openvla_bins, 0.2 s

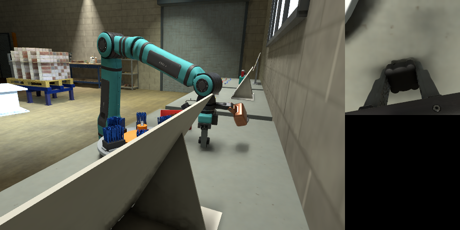R 122 105 819, -3 97 26, 22 -25 94, 39. Camera 331, 2 -96 -26

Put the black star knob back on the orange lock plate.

128 126 128 128 128 128 62
